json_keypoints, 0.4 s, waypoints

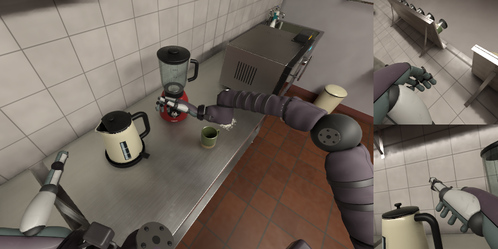R 783 2 197, 21 85 -49, 85 8 51, 0, tips 70 110 88, 23 94 127, 5 91 132, -13 81 123, -31 69 103. L 568 362 471, 99 -5 9, -2 -97 -25, 114, tips 15 24 137, 21 -109 141, 4 -109 141, -13 -110 136, -28 -111 118. Camera 316 217 733, 55 -40 -74, -54 -84 5
{"right": {"points": [757.9, -100.1, 255.4, 774.9, 0.7, 191.8, 792.0, 2.4, 202.1], "thumb": [70.2, 110.1, 88.2], "index": [22.5, 93.9, 127.4], "middle": [4.7, 91.4, 132.1], "ring": [-13.1, 80.7, 122.8], "little": [-31.1, 68.5, 103.3]}, "left": {"points": [448.9, 367.4, 459.9, 566.7, 296.8, 453.7, 569.9, 426.6, 487.5], "thumb": [15.0, 24.4, 137.4], "index": [21.1, -109.3, 140.6], "middle": [4.0, -109.3, 140.5], "ring": [-12.6, -110.0, 135.9], "little": [-28.0, -111.1, 118.1]}}

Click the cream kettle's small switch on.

{"right": {"points": [757.9, -100.0, 255.5, 763.3, -0.3, 184.9, 803.5, 3.5, 209.1], "thumb": [61.1, 118.6, 83.0], "index": [26.6, 156.7, 112.6], "middle": [4.1, 165.9, 120.6], "ring": [-18.3, 160.0, 112.3], "little": [-40.4, 133.0, 99.1]}, "left": {"points": [448.7, 367.6, 459.8, 566.5, 297.0, 453.8, 569.6, 426.8, 487.5]}}
